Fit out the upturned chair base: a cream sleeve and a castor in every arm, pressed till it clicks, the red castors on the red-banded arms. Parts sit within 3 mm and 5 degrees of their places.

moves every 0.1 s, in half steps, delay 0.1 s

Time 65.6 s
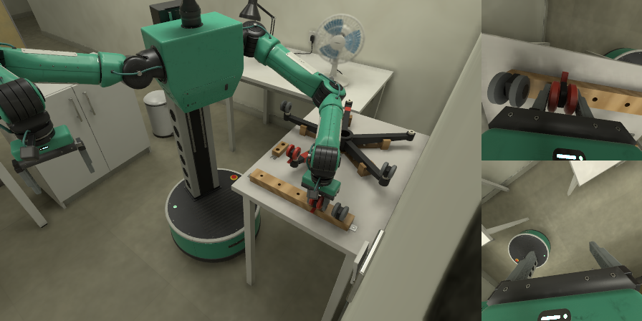C541 R391622379500600500417500444110e324572444 L560695415504600505421500561041e580638503

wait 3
L501492504
L500486502
L500474502
L498462502
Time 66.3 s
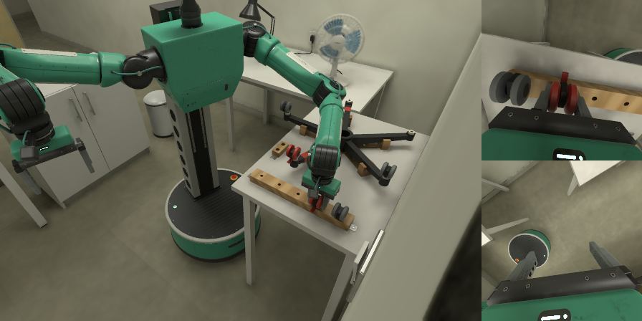C541 R391622379500600500417500444110e324572444 L560693415504600504421500561040e581638503

L498442502
L502424508
L510414524
L517420547
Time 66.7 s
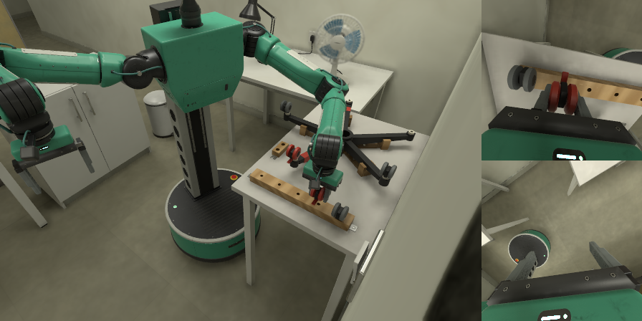C541 R391622379500600500417500444110e324572444 L560680416504600504421500561040e584631504

L531444575
L542470593
L546488602
L544498605500500502500
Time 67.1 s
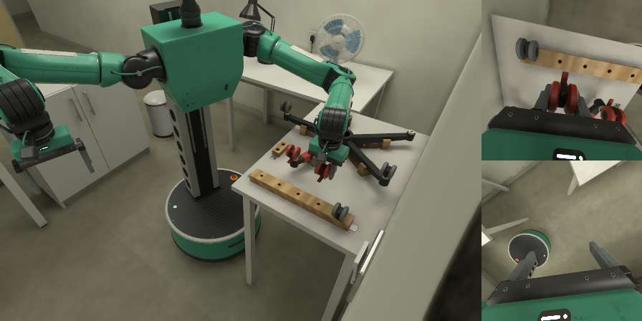C541 R391622379500600500417500444110e324572444 L566669429504600504421501561040e592629515

L544502605
L546504604
L546504604500500502500
L546502604
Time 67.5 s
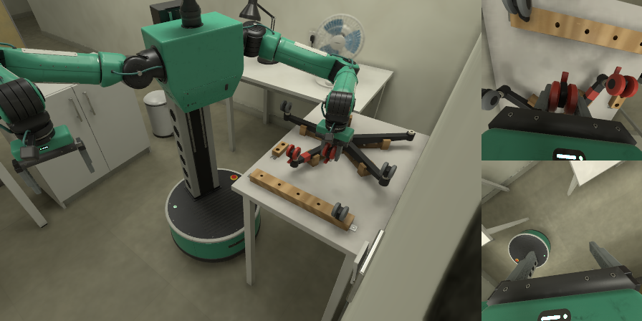C541 R391622379500600500417500444110e324572444 L577670454503600504421500561040e603630542

L544502605
L544502603498500500500
L546502602
L544502605
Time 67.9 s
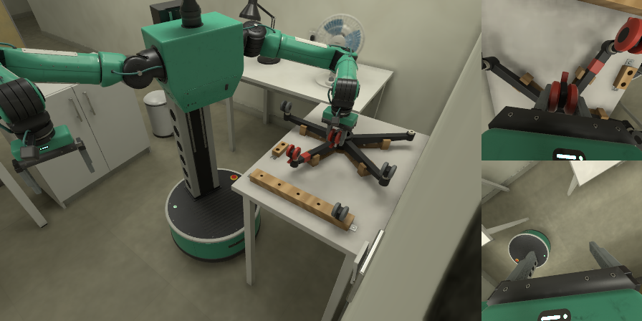C541 R391622379500600500417500444110e324572444 L585670473503600502421501561040e606628561

L544502603500500502500
L543502601
L543502601
L544500603
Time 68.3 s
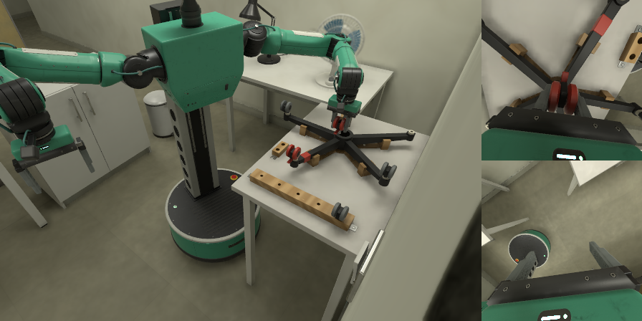C541 R391622379500600500417500444110e324572444 L595671495502600502421500561040e605621586

L544500603498500500500
L544502603
L544502603
L543500601500500502500
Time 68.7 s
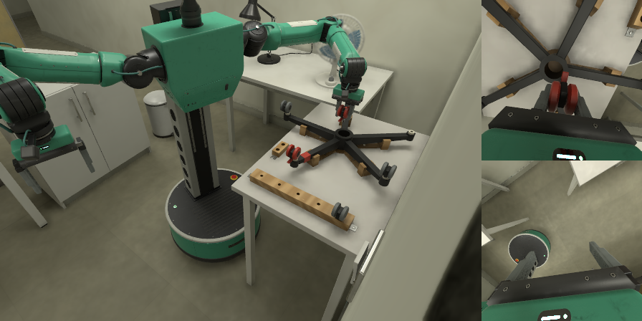C541 R391621379500600500417500444110e324572444 L606672520501600501421500561040e596606613

L543500601
L543500601
L543500601498500500500e448448561
L541500601
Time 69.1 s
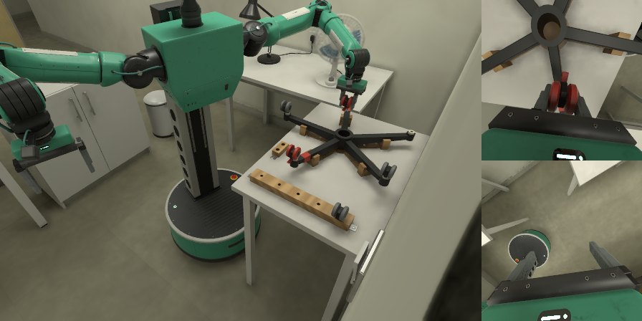C541 R391622379500600500417500444110e324572444 L615672539501600501421500561040e588595625

L542500595
L536502586
L530500569
L523500556
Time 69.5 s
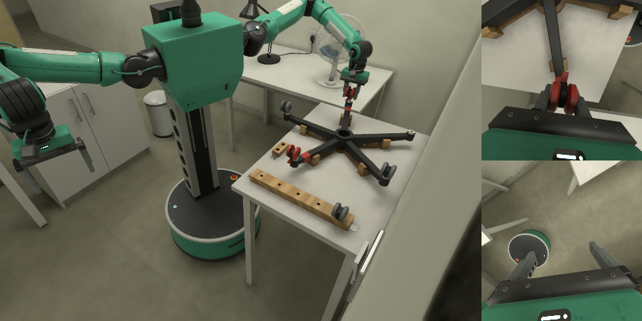C541 R391621379500600500417500444110e325572444 L623673559500600500421500561040e578586634

L515498538
L507498523
L502498510
L501498504
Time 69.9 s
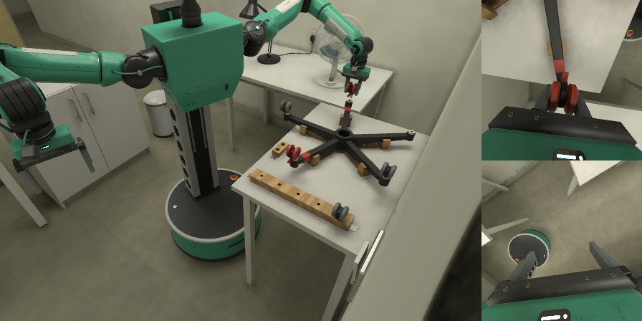C541 R391621379500600500417500444110e325572444 L627673568500600500421500561040e575583636

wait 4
L498498500
hold
hold
L498498500
hold
hold
hold
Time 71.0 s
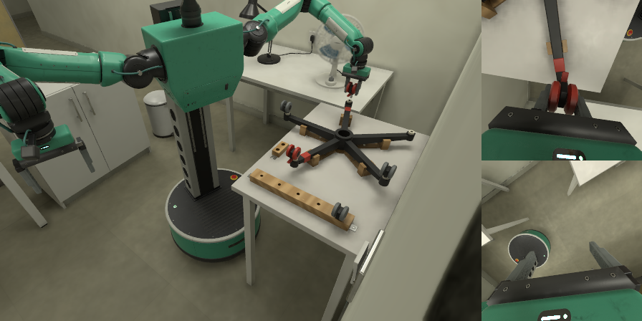C541 R391621379500600500417500444110e325572444 L627673568500600500421500561040e575583636

L497500505498500500500
L495502507497500503500
L498506509
L500510508
L499512504
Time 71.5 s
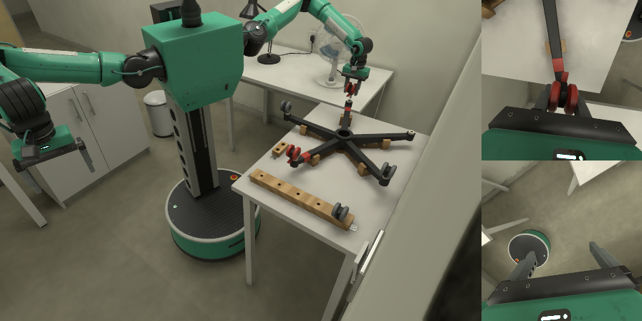C541 R391621379500600500417500444110e325572444 L627674569499600499421500561040e575583637

L498512502
L498514502
L498514502
L498508502
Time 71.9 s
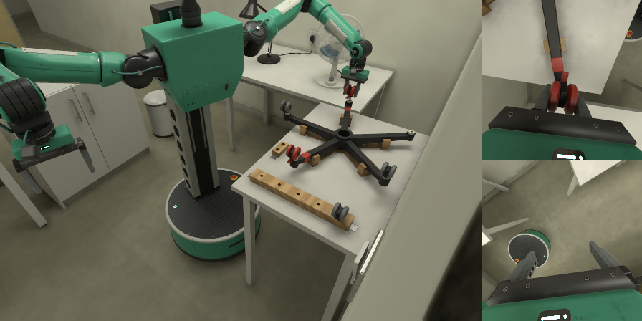C541 R391622379500600500417500444110e325572444 L627677569499600499421500561040e575584636

L498502500
hold
hold
L498510500
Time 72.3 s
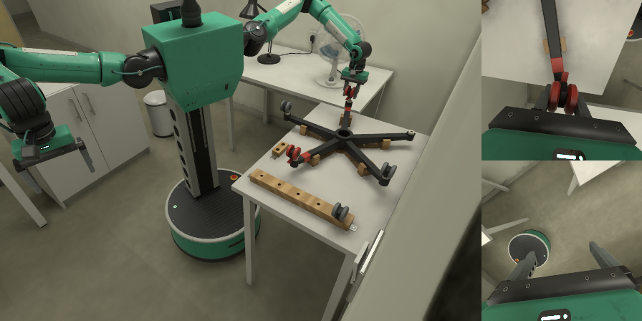C541 R391621379500600500417500444110e325572444 L627678569499600499421500561040e576584636

L498524500
L498528500e507512496
L498524500498500500500e507516496
L498520500
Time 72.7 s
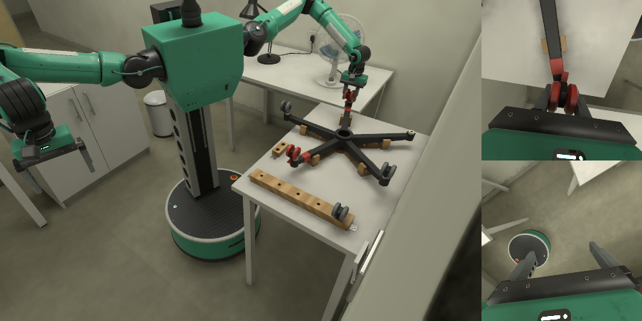C541 R391622379500600500417500444110e325572444 L627682569500600499421500561040e577586635

L498526500
L498526500
hold
hold
L498514500
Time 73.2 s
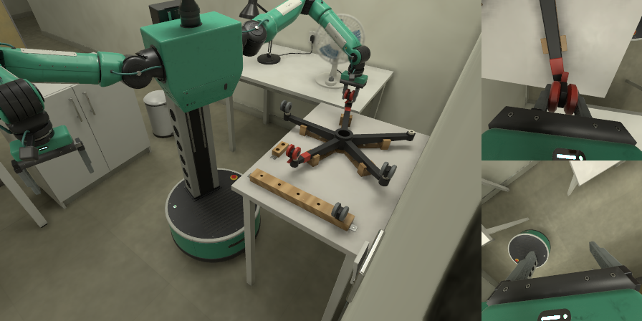C541 R391622379500600500417501444110e325572443 L627683570500600499421500561040e577586635

L498502500
L498496500
L498492500
L496490501
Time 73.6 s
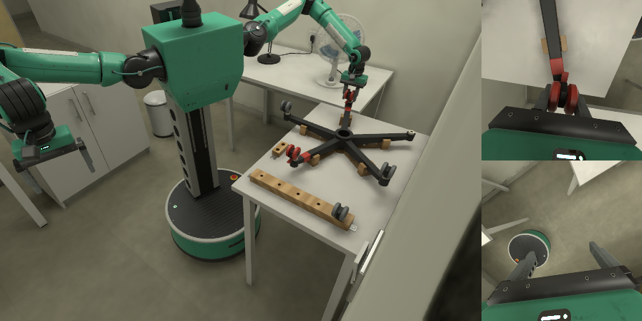C541 R391622379500600500417500444110e325572443 L627683569500600500421500561040e577586635

hold
hold
L498492500498500500515
hold
hold
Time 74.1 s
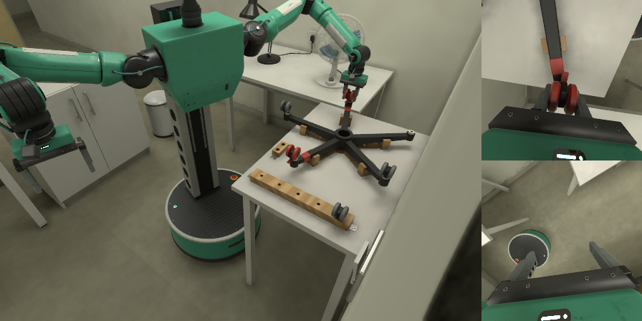C541 R391621379500600500417500444110e325572444 L627682569500600500421500561051e577585635

L498500500
hold
L498494500
L498482502
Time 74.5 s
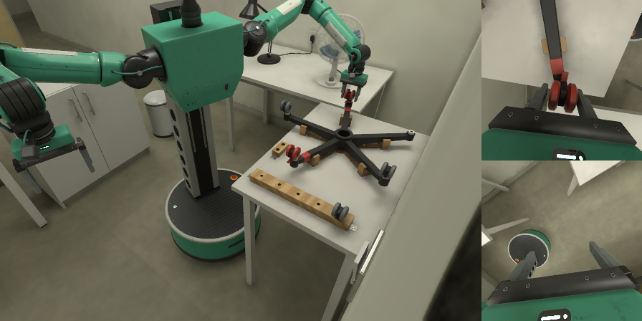C541 R391621379500600500417500444110e325572444 L627682569499600499421500561055e576585635

L498464502
L498450500
L497436497
L495428489
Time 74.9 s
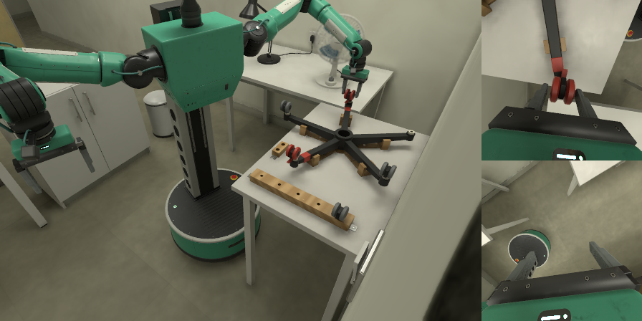C541 R391621379500600500417500444110e325572444 L627673569499600499421500561055e573583637

L487440468
L481460445
L476484421e537534475
L471502406
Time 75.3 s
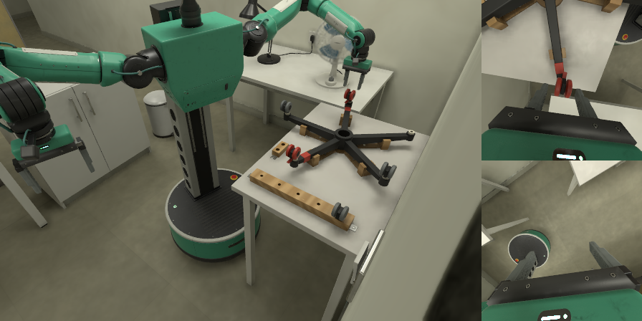C541 R391621379500600500417500444110e325572444 L625662562499600499421500561055e574583637

L467508401
L467510401502500500500
L467508401
L467508399
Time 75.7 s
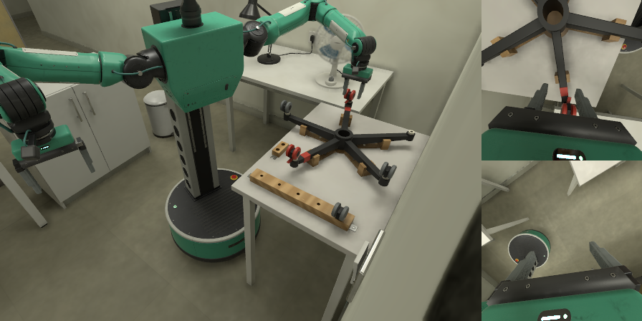C541 R391621379500600500417500444110e325572444 L618664538500600500421500561055e589597623

L467508401500500498500
L467510401
L467508401
L467508401502500500500
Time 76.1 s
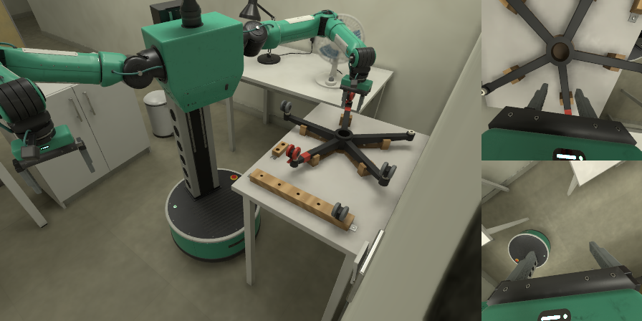C541 R391622379500600500417500444110e325572444 L611666516500600500421500561055e599611606

L467508401e534554396
L469508400502502498500
L469508400
L467510401
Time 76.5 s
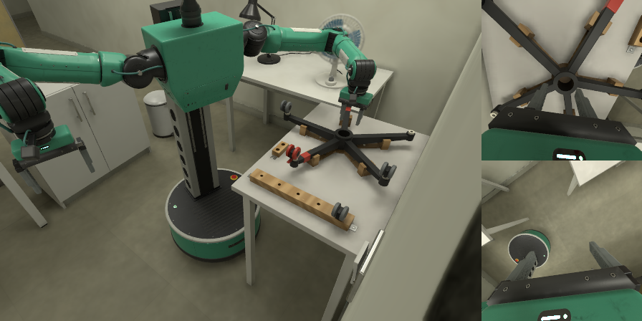C541 R391622379500600500417500444110e324572444 L605668497501600502421500561055e604620589

L468508403
L468508403500500498500
L468508403
L467508401502500498500
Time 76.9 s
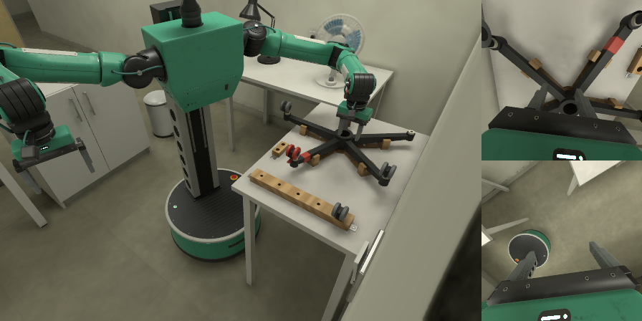C541 R391622379500600500417500444110e324572444 L597670472502600502421500562055e605630560

L469508400
L467508401
L470508402
L470508402500502500500
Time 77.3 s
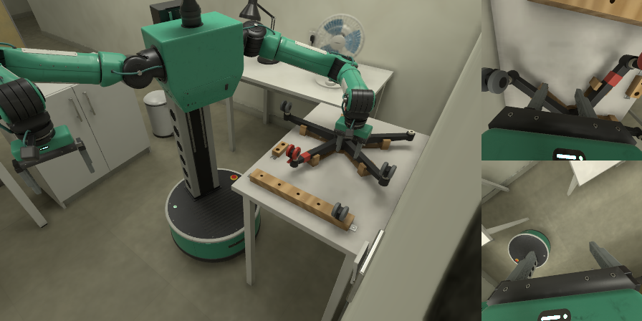C541 R391622379500600500417500444110e324572444 L591672453502600504421500562055e602632542

L470508402
L468508403500500498500
L470508402
L470508402500500498500
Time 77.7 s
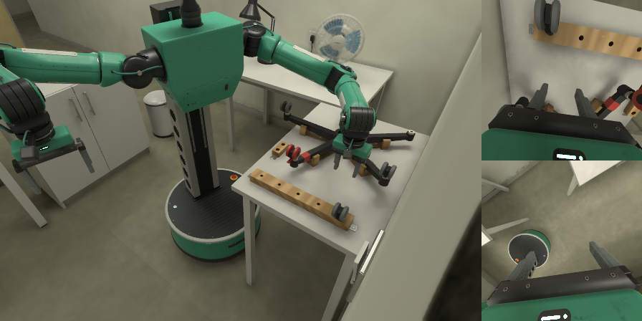C541 R391622379500600500417500444110e324572444 L584674431503600505422499562055e594633520

L473506408
L475508417
L479506435
L485504450
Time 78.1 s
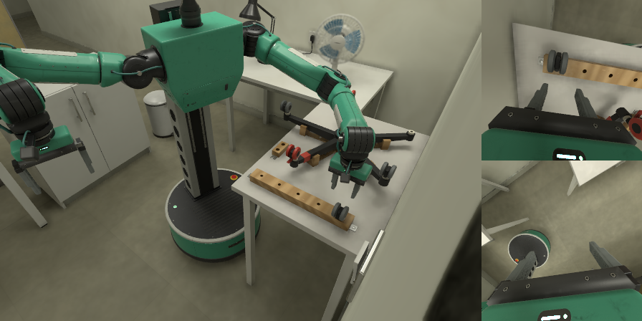C541 R391622379500600500417500444110e324572444 L577676411503600505422499562055e582630501

L492500467
L496500480500500500500
L498500492
hold
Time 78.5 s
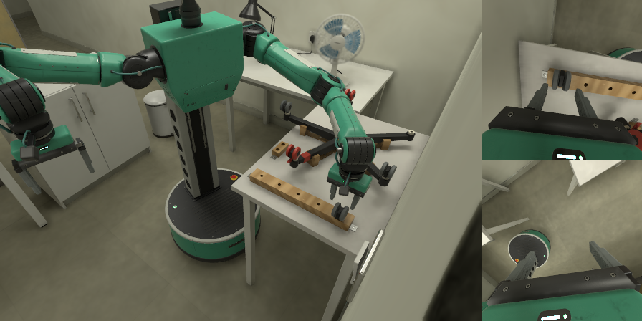C541 R391622379500600500417500444110e324572444 L575677402504600505422499562055e575628492

hold
hold
hold
hold
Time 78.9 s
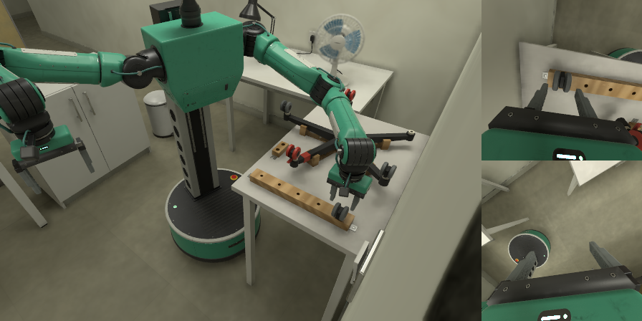C541 R391622379500600500417500444110e324572444 L575677402504600505422500562055e574627492

hold
L501498504
L501498506
hold
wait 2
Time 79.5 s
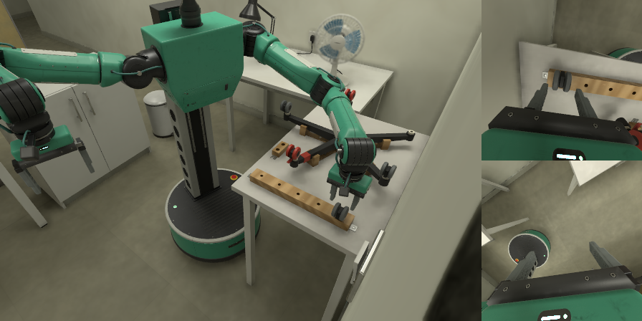C541 R391622379500600500417500444110e324572444 L575677402504600505422500562055e575628492

L501510504
L501522506
L504542507500498498500
L506556507
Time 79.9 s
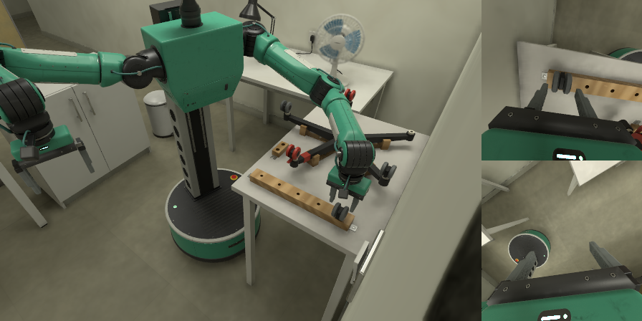C541 R391622379500600500417500444110e324572444 L575681402504600505422500562055e575629493

L503558505
L501550506500500500500
L501534506
L501516504
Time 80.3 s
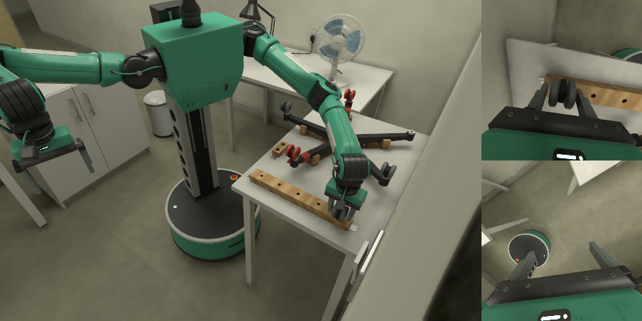C541 R391622379500600500417500444110e324572444 L576693403504600506421500561055e573634493

hold
L500500502
L501498504500500500474
hold
